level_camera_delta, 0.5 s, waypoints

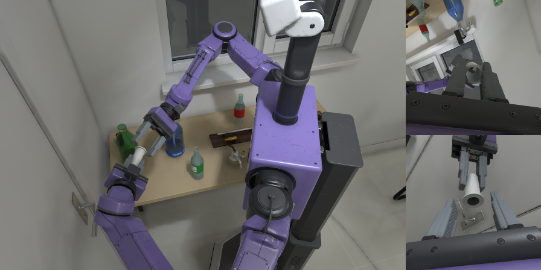R -189 641 577, -47 19 -86, -56 -82 12, 56. L -208 646 517, -1 35 94, -84 -51 18, 26. Base. Camera 1075, -1 72 70, 100 2 0

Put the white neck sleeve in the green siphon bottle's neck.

R497502493500501500500 L501500500500500500494 B500500500
